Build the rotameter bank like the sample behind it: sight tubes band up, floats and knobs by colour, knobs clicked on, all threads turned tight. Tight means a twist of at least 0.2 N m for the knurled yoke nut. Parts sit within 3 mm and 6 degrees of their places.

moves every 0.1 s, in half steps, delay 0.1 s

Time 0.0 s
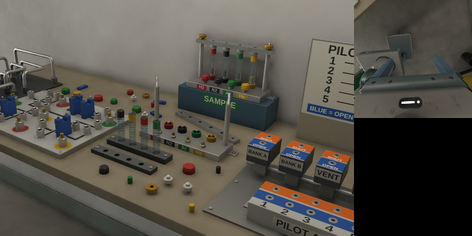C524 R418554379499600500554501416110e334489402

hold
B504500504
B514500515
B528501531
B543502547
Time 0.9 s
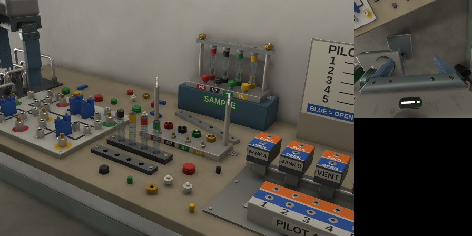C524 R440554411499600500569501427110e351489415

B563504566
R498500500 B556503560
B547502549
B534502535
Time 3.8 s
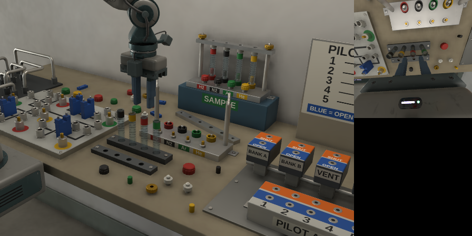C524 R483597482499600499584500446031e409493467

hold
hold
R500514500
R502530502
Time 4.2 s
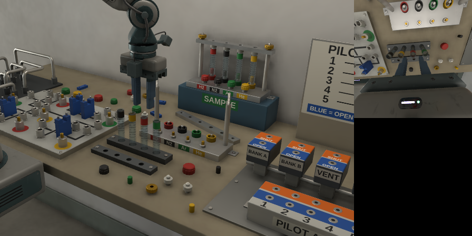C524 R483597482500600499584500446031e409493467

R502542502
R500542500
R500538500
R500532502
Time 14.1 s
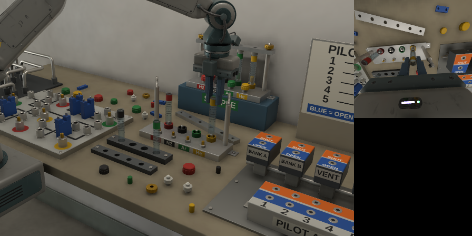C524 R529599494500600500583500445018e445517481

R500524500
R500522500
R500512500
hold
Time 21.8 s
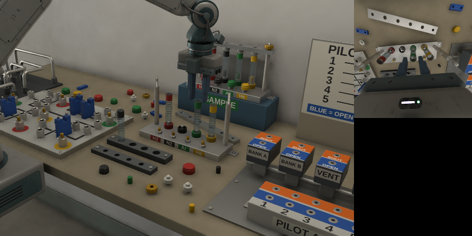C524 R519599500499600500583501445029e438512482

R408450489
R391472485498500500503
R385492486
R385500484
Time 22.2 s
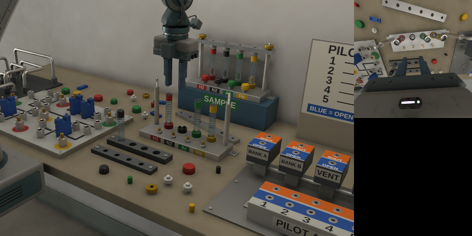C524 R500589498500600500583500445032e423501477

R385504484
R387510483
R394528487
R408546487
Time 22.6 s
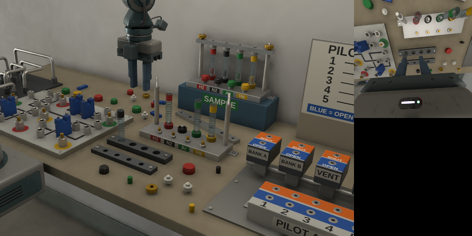C524 R480590495500600500583500445032e406493468

R441554493
R473548497
R494530501
R500512500
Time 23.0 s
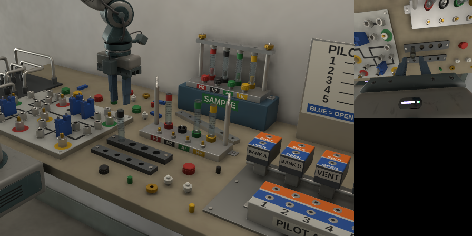C524 R467600493500600500583500445032e400491465

hold
hold
hold
R500516500
R500530500
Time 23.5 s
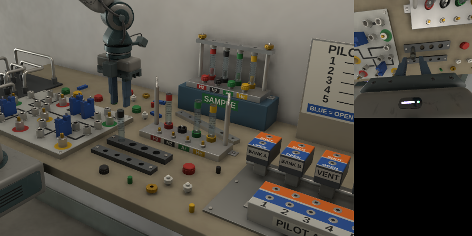C524 R467601493500600500583500445032e401491465

R500540500
R502534500
R500522498500498500500
hold
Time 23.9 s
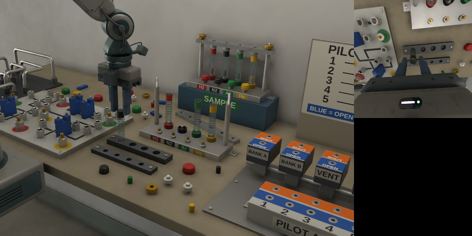C524 R467607493499600500583500445032e404492468

R500500500500500500500
R500498500500500500481
hold
R500500500500500500500
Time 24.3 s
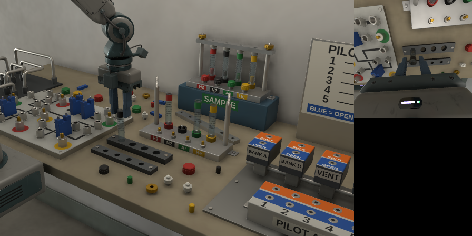C524 R467608493499600499584500445020e405493469

hold
hold
R500500500500500500493
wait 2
R500480500
R504458500
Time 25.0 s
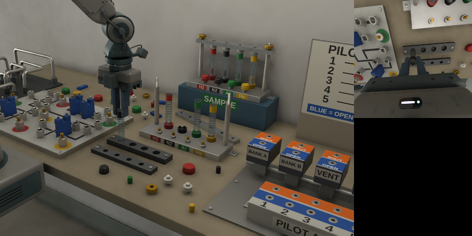C524 R467608493499600499584500445018e405493469

R519434506
R540426513
R565434522
R584452526
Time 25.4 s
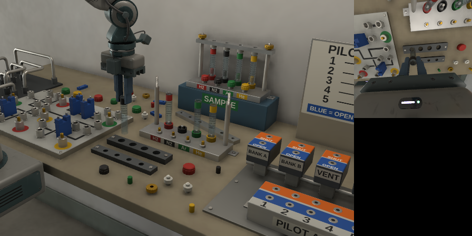C524 R470597494499600500584500445018e402491466

R594468531
R599478532
R597486533
R596494531
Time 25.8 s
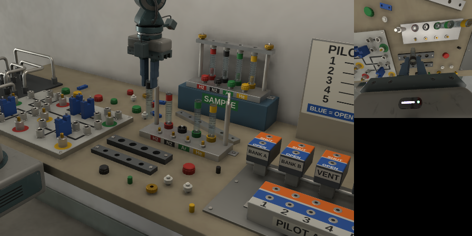C524 R488589500499600499584501445018e413496473

R590514529
R580534525
R550544516
R521540508
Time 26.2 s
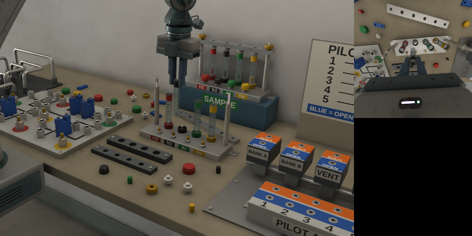C524 R506591506499600499584501445018e428505481

R504524502
hold
R500502500
hold
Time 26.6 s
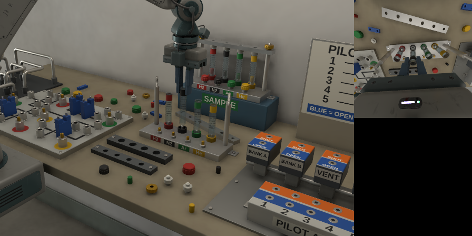C524 R509597507499600499584500445018e431508483

hold
R500508500
R500516500
R498522500
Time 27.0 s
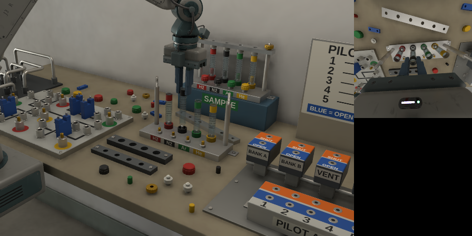C524 R509597507499600499584500445018e431508483

R498524500
R500522500
R500520500
R500512500
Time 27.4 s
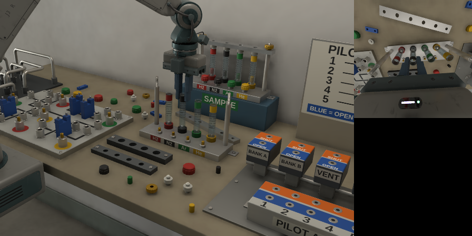C524 R509602507499600499584500445018e432509484

hold
hold
R500502500502500500511
hold
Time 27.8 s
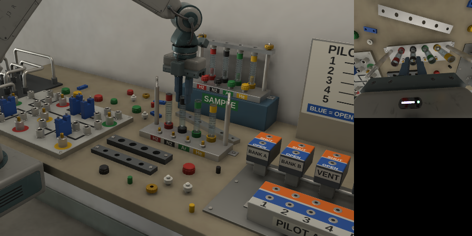C524 R509603507499600499584500445018e433509484

hold
hold
R500486500
R500466500498500500500
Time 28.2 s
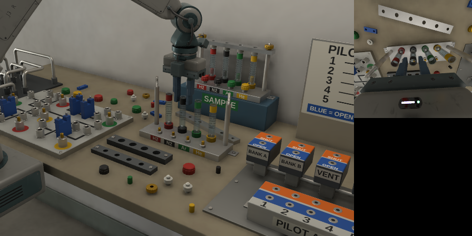C524 R509603507499600500584501445029e433509484

R506450485
R518448462498502500500
R530468434500510500500
R539500419500520500500
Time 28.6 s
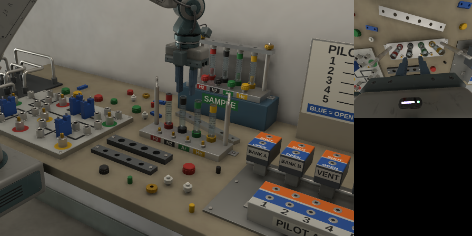C524 R510595504499600499584500445029e431507482

R542528410500524500495
R541540408500522500500
R542544410500520500500e541524485
R540544411500520500500
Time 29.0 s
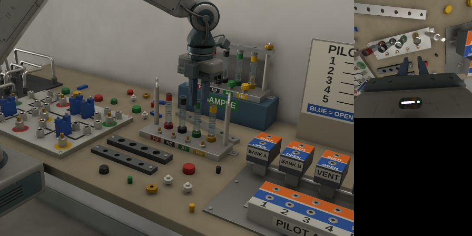C524 R519599485499600500574500433024e437509477

R540548413500522500500
R540552415500524500500
R535562423500522500500
R531572436
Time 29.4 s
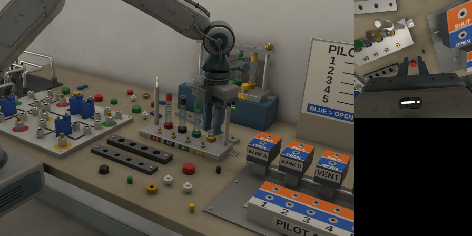C524 R528609467499600500562501422024e446516473

R521572455
R511560476
R503538494
R500516500
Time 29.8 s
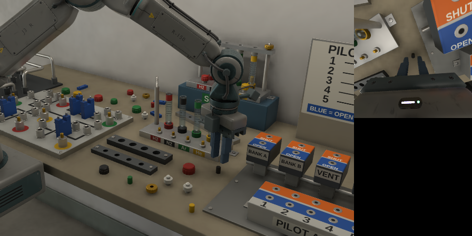C524 R531622460498600500560501420024e454523470

hold
hold
R500510500
R500522498
R498528498
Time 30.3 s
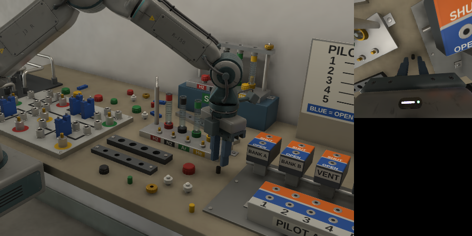C524 R531624460499600500560501420024e455524470

R498524500
hold
hold
R500500500
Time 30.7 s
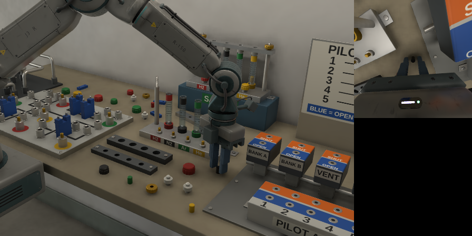C524 R531629460499600500560501420024e457526470

R500500500500500500485
hold
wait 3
R500500500500500498497
hold
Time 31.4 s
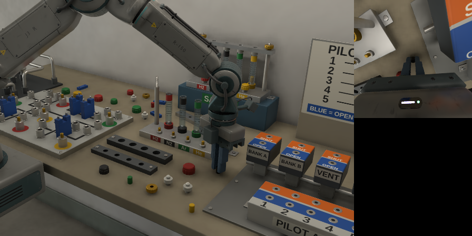C524 R531629460499600500560501420011e457526470

R500500500500500500500
hold
hold
R498478502
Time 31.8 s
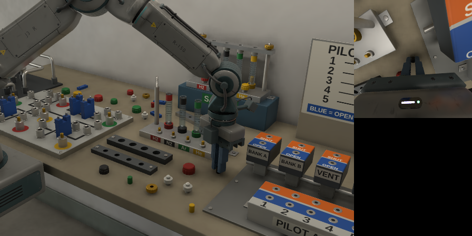C524 R531629460499600500560500420011e457526470

R495456509
R489430526
R479422545500498500500
R473420564500488500500
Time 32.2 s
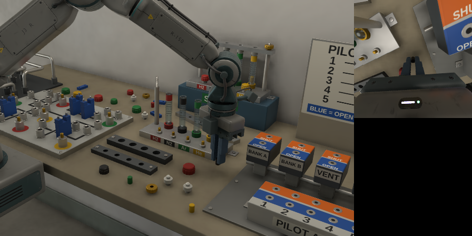C524 R530622461499600500560500420011e453522470

R466428573500478500500
R463434579500478500500
R461438581500480500500
R462440583500482502500
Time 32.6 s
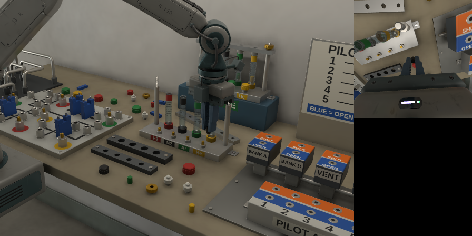C524 R525608473500600500567500426011e443513474

R462442583500482502500
R462442585500480500500
R462446585500480500500
R462466583500482500500
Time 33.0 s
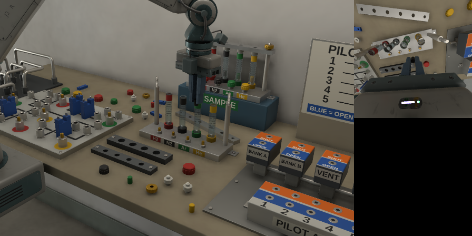C524 R517596490499600500576500435011e434508478

R465492577500486502500e477496529
R476518551500490500500
R489532524500496500500
R498526504
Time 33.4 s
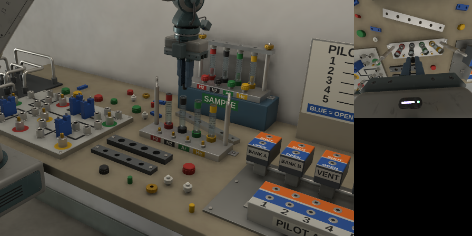C524 R509591507500600499584500445011e429506483

hold
hold
hold
hold
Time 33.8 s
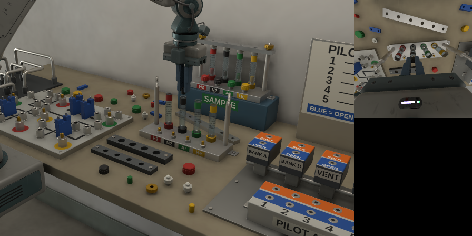C524 R509595507499600499584500445011e430507484

R498506500
R498512498
R498518500
R500516500
R500510500
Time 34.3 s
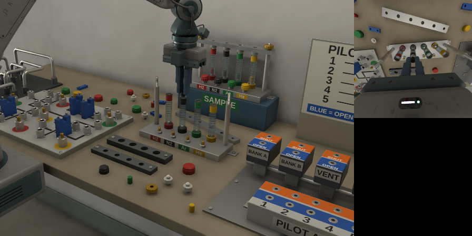C524 R509596507499600499584500445011e430507484

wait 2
R500500500
hold
R500500500500500500509
hold
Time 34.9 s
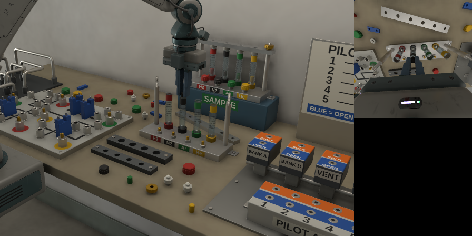C524 R509598507499600499584500445011e431508484

hold
hold
R498490504
R493474513
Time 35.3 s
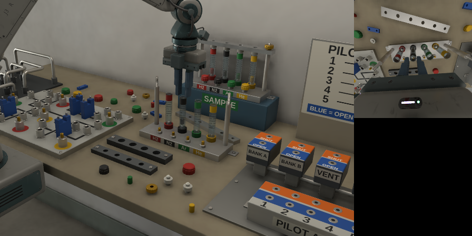C524 R509598507499600499584500445020e431508484

R484472538
R470490568
R461514591
R458528600
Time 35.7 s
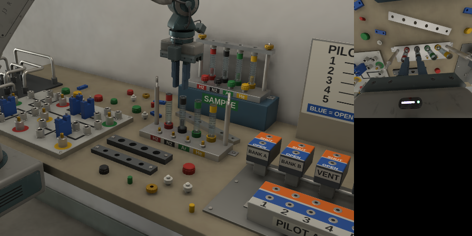C524 R506594514499600500584500445020e428507486

R459534598500500500504
R459536598
R459536598
R457536598
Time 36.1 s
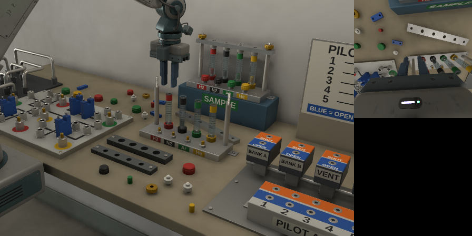C524 R498600534500600499584500445024e426510494

R459540596
R461544595
R464554587
R467566577
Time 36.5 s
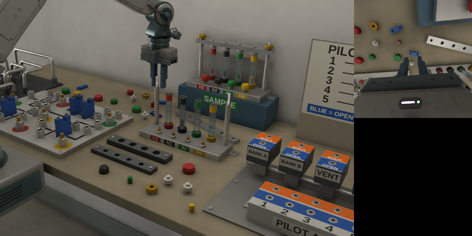C524 R489609553500600499584500445024e425516504

R476570553
R487560530
R497540508
R500518500
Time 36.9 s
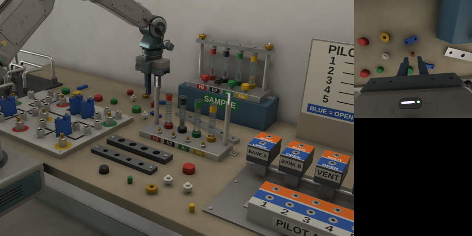C524 R484622565500600499584500445024e426524513

hold
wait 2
R500500500
R500506500
R500516500
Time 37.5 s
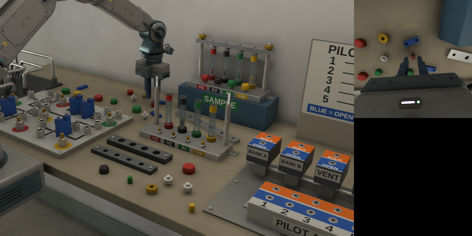C524 R484624565500600499584500445024e426525513

R500522500
R502522500
R502516500
R502510500
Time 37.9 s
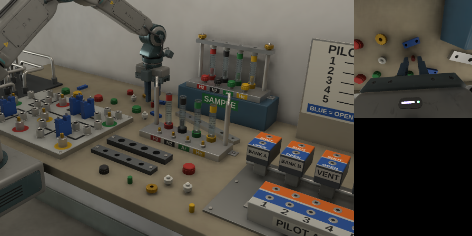C524 R484627565500600499584500445024e427526514

hold
R500500500
R500500500500502500485
hold
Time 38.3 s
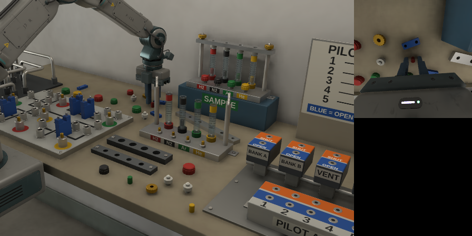C524 R485629565500600499584500445024e428527514

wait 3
R500500500500500500497
hold
hold
R500478500
R500454498
R503424490
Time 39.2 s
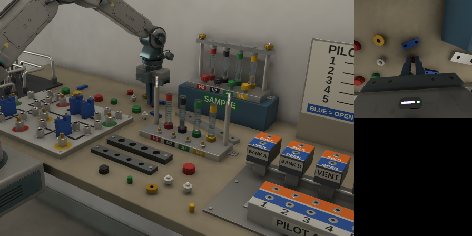C524 R485628565500600499583500445011e427526514

R506410479
R512404464
R514408450
R518420433
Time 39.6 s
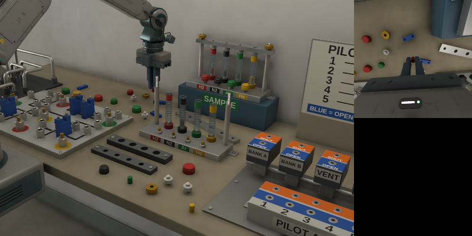C524 R486611561500600499583500445011e424519508

R521430423
R524440413e488462453
R525446410
R525450408
